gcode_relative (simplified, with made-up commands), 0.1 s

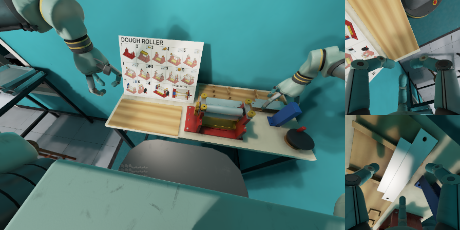R 577 -444 45, -2 0 -100, -100 0 2, 111, tips 0 -64 147, 55 32 147, -55 32 147. L 391 327 198, 0 -1 -100, -100 -5 0, 35, tips 0 26 133, 22 -13 132, -22 -13 133. Base. Camera 96 13 513, 56 10 -83, 18 -98 0

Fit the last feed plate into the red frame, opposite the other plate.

T1 G91 G1 X-0.4 Y0.0 Z-0.3 A-0.2 B-0.2 C0.0 S111.8
T2 G91 G1 X0.0 Y0.0 Z0.0 A0.0 B0.0 C0.0 S35.7
